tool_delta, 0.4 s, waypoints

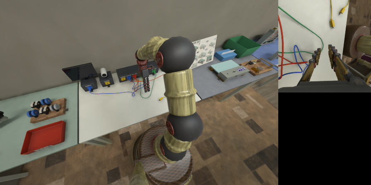R 61 651 459, 17 88 -44, 33 -47 -82, 30. Base. Camera 749, 0 84 54, 100 0 0

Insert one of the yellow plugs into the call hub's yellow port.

R606539556488520469500 B500500500
